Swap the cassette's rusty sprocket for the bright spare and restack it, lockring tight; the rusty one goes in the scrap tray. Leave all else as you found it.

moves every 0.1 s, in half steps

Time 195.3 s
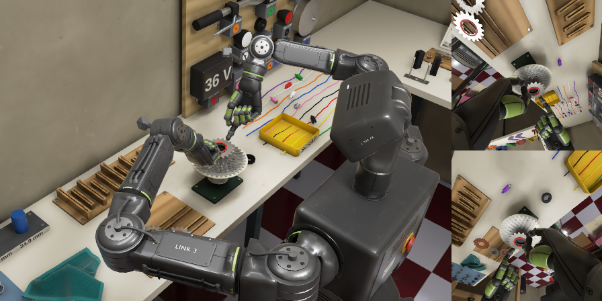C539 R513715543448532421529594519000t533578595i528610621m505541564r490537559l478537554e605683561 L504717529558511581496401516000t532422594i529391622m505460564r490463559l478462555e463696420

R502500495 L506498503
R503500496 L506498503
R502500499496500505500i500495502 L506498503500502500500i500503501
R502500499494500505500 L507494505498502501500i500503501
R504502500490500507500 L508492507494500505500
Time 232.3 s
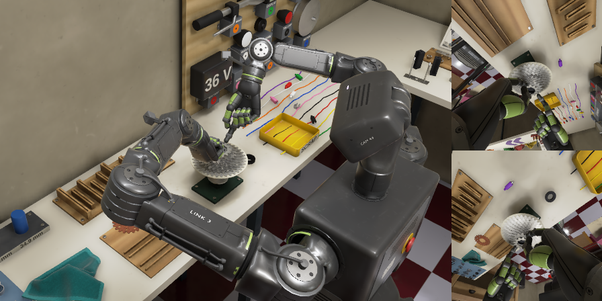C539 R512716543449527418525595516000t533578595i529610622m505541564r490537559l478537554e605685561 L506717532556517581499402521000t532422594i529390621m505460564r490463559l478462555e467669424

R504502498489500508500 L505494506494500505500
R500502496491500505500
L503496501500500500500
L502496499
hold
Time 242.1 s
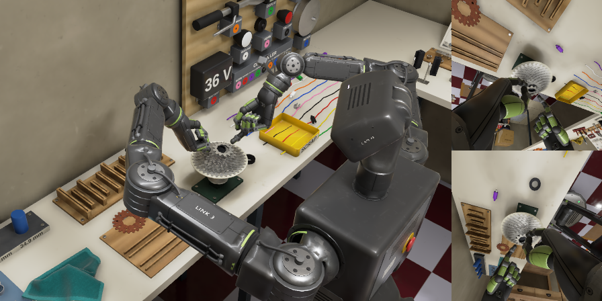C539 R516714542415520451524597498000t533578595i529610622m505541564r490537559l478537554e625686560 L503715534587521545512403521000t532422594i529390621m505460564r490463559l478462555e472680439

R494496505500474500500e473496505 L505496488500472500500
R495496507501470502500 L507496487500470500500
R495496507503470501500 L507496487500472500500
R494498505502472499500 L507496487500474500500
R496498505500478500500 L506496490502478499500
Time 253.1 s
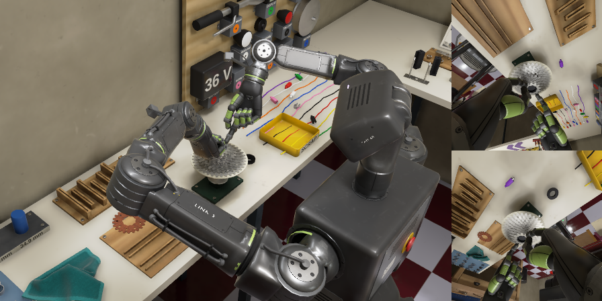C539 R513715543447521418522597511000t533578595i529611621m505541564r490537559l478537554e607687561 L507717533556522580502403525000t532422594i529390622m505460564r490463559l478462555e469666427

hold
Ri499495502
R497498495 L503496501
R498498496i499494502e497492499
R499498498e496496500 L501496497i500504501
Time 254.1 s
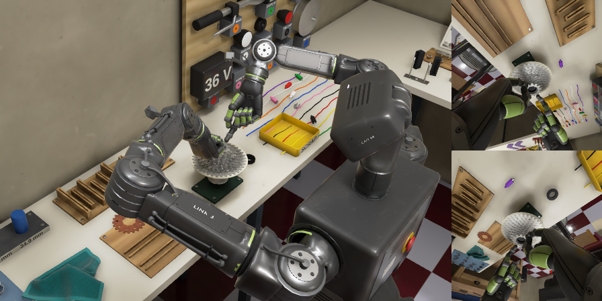C539 R513715544448520417521597510000t533578595i528606623m505541564r490537559l478537554e607686561 L506716532556521580502403524000t532422594i528394623m505460564r490463559l478462555e469666426

R502488499i501503499 L499488494i500497499
R501486497i501503499 L501488497
R500490496i500503499 Li500498499
L501496497
hold
hold
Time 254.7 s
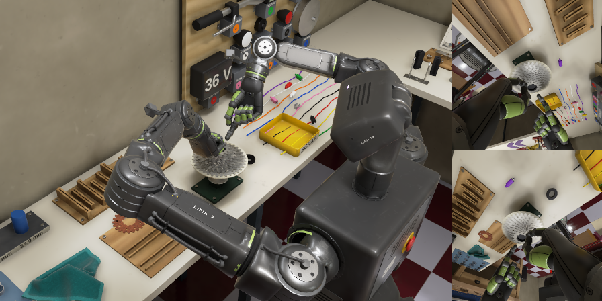C539 R513713544447520417521597510000t533578595i529610622m505541564r490537559l478537554e607686561 L506714532556521580501403524000t532422594i529390621m505460564r490463559l478462555e469665425

R512484510 L489490483
R521470523503498501500 L478486471
R523474526511490503500 L475486466
R518486522521482505500 L478490466500502500500
R511496517524476508500 L481494472e494498476
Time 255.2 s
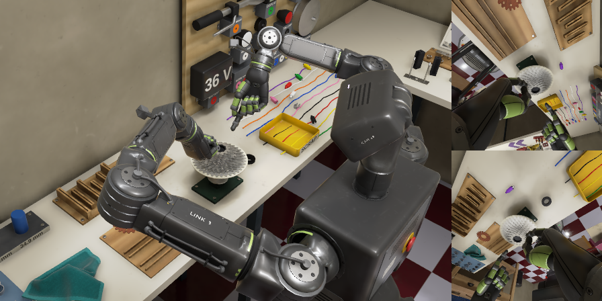C539 R518709549453525416518597519000t533578595i528610622m505541564r490537559l478537554e608684561 L501712526557521580502403524000t532422594i529390621m505460564r490463559l478462555e466665419

R508502511524474508500 L485498476500502500500
R507506510526474507500 L486498478
R507506510527476508500 L489498479500502500500
R506506508527476508500 L488498477
R506506508527476508500e497488499 L488498477500502500500
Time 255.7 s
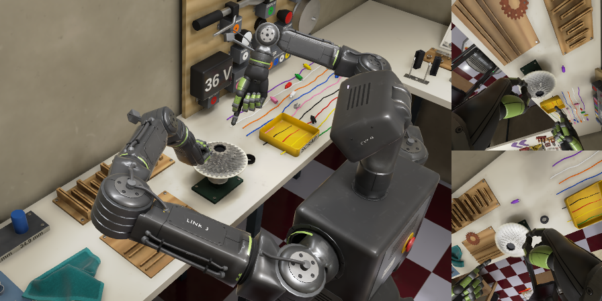C539 R520711553469542414505591542000t533578595i528610622m505541564r490537559l478537554e607682561 L498712521558521579502403524000t532422594i529390621m505460564r490463559l478462555e465666413

R506506508527474508500 L486498478500504500500
R508506507524474508500 L487498480
R508506507524476508500 L487498480
R508504507527476508500 L489498479501502502500
R508504507527474508500 L488498477
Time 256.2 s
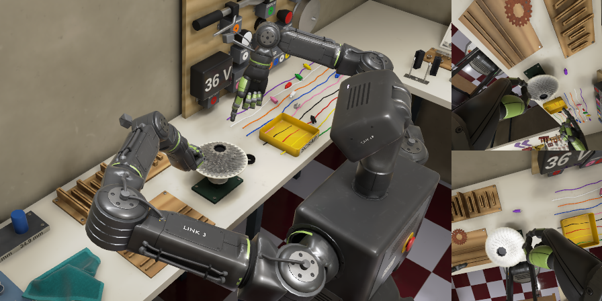C539 R523715556487562423484575564000t533578595i528610622m505541564r490537559l478537554e608680561 L494712515559521578503403524000t532422594i529390621m505460564r490463559l478462555e464667408

R508506507525476509500 L488498477500502500500
R509506509525476509500 L486500478
R509506509527476508500 L487500480500502500500
R508506507527476508500 L489498479
R508506507527474508500 L488498477500502500500
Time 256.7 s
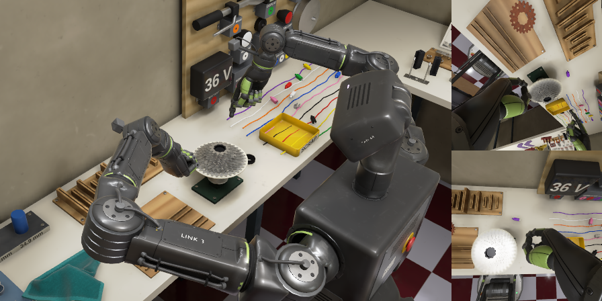C539 R526718560498579439462556573000t533578595i528610622m505541564r490537559l478537554e612681561 L490712509561521577503403524000t532422594i529390621m505460564r490463559l478462555e463669402

R510506506526474507500 L488498477
R509508504524476508500 L487498480500502500500
R510508506525476509500 L487498480500504500500
R510508506527476508500e521500498 L489498479
R510506506527476508500e523498497 L489498479
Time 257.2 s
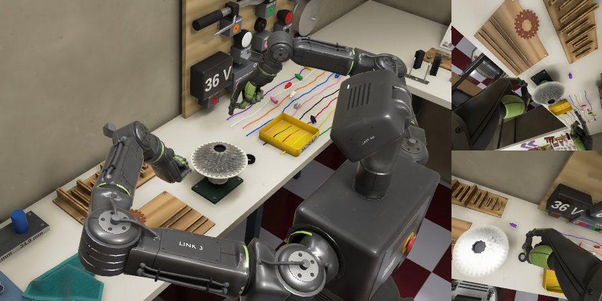C539 R528721563504592460441534573000t533578595i528610622m505541564r490537559l478537554e617681560 L487712504562521575504403524000t532422594i529390621m505460564r490463559l478462555e462670397

R510506506525474509500 L489498479500502500500
R512506505524474508500 L486500478e500502487
R512508505526476507500 L487500480500502500500e502496486
R510510506527476508500 L489498479e501500484
R510510506525474509500 L487498480500502500500
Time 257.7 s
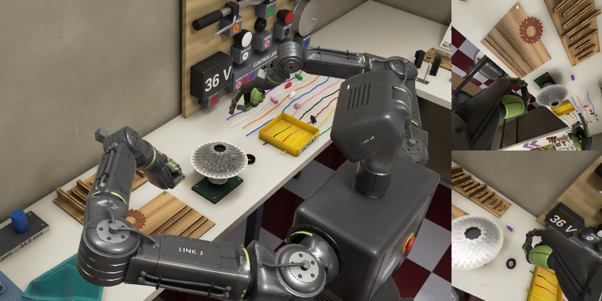C539 R531724566503599485422512562000t533578595i528610622m505541564r490537559l478537554e625683559 L483712498564521574504403524000t532422594i529390621m505460564r490463559l478462555e462671393

R512516505522472507500 L490498481
R509524504517470507500 L492498484
R505536502512468505500 L494498489500502500500
R503544501506464503500
R502550499503462501500
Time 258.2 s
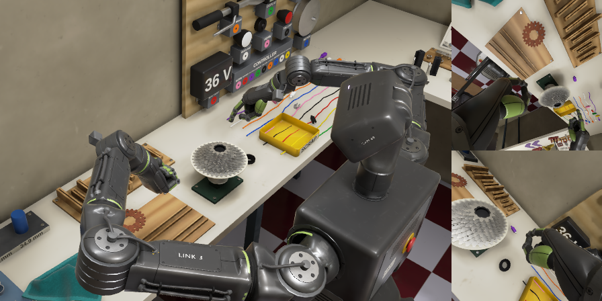C539 R533732568500600500407500537000t533578595i528610622m505541564r490537559l478537554e632688558 L481712495565521573504403524000t532422594i529390621m505460564r490463559l478462555e462672390

R501552497500464500500 L501498497
R501552497500466500500
R499548498501466502500 L501498497
R499538498501472502500
R501526497500480500500
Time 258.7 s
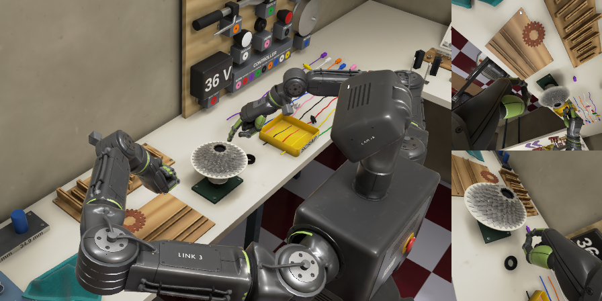C539 R533746568500600500400500506000t533578595i528610622m505541564r490537559l478537554e631692558 L481712495565521573504403524000t532422594i529390621m505460564r490463559l478462555e462672390

R501512497500488500500
hold
hold
hold
Rt499493508i498499500
Rt497473523i494498501m501500503r500501501l500500501
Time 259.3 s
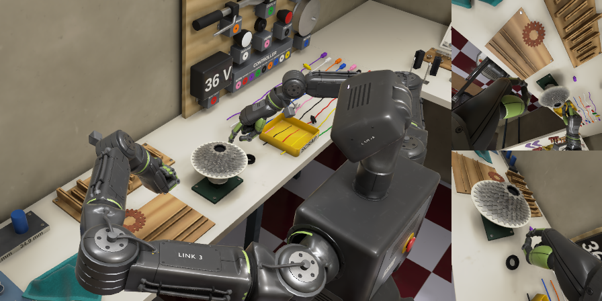C539 R533748568500600500400500501000t533574600i527609622m505541564r490537559l478537554e631693558 L481712495565521573504403524000t532422594i529390621m505460564r490463559l478462555e462672390

Rt490439531i490497502m501502507
Rt487425520i491497502m501501507r500502504l501500502
Rt486440505i493497501m500501505r500501504l501501504
Rt491466496m500502504
Rr500500502
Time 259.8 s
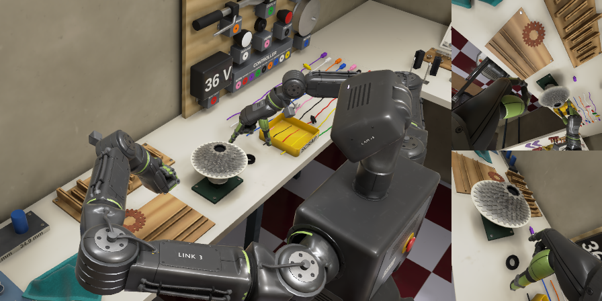C539 R533748568500600500400500501069t516491624i515606624m506543573r490539564l479538559e631693558 L481712495565521573504403524000t532422594i529390621m505460564r490463559l478462555e462672390

hold
R502500499t499508501i500494502r500501502l500501501
R501508497t500516500i500488502
R501518497t500515498i500488501
R501520497t500511493i500489496
